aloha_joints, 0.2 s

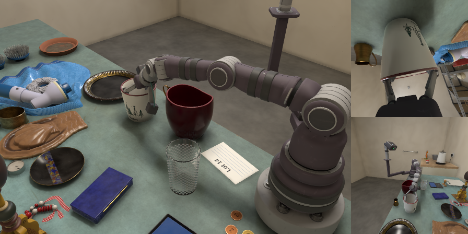R joints 35 81 10 29 26 22 0, 377 -331 83, 39 -60 -70, 84 54 0, 62. Camera 231 424 550, 4 -80 -60, -100 -4 -1
[0.609, 1.419, 0.168, 0.504, 0.445, 0.384, -0.003, 0.68]

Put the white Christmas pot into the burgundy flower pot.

[0.612, 1.372, 0.175, 0.535, 0.457, 0.397, -0.013, 0.78]
